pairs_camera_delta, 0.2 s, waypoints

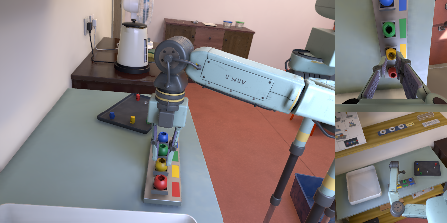R -12 104 629, -11 89 44, 99 14 -4, 22. Camera 440, 11 -89 -44

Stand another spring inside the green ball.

position x=-1 y=-4 z=+4
